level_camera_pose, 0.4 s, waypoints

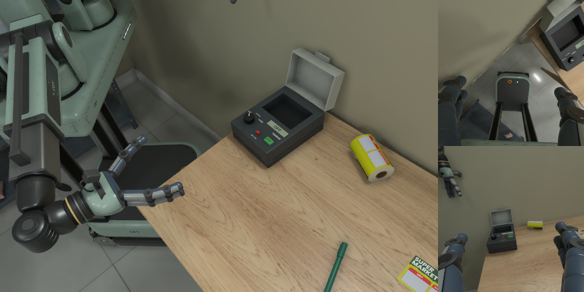R -213 542 417, 83 7 56, 55 9 -83, 126, tips 0 -75 146, 12 74 147, -12 74 147. L -33 467 950, 1 100 0, -9 0 -100, 126, tips 0 75 145, 12 -74 147, -12 -74 147. Camera 801, -13 76 63, 99 16 0
R447635354583507556555509417126t500500500i500500500m500500500 L492617488501600500491500400126t500500500i500500500m500500500

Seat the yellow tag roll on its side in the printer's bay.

R447644354583507556555509417126 L492626488
